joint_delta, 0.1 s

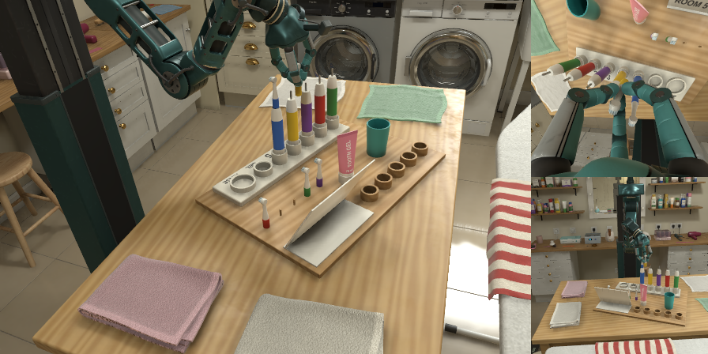R joints 11 38 107 46 -105 151, 568 17 251, 13 19 -97, -66 -72 -23, 5, tips 0 -10 151, 11 6 152, -9 5 152. Torso joints 726. Base. Camera 840 -862 635, -32 75 -58, 94 34 -8

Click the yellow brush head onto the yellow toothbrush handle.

R463476572482481553495t500512493i482490488m519490488 B500500500
